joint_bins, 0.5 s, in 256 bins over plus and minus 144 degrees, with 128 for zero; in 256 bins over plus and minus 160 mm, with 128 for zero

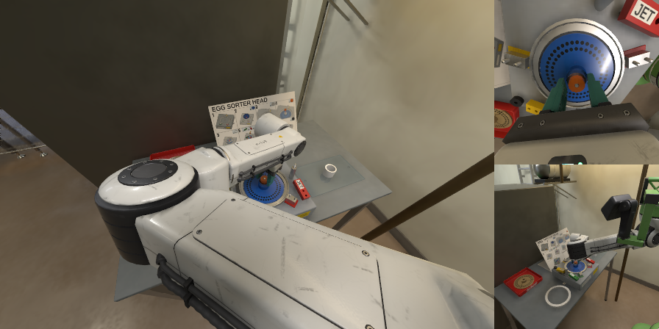R joints -37 83 111 114 106 74 -7, 795 -99 942, 0 0 -100, -96 -28 0, 40. Torso joints 525. Base. Camera 509 154 1444, 57 -35 -75, -52 -85 0

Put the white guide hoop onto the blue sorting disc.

128 128 126 129 127 130 118 109 128 128 128 128
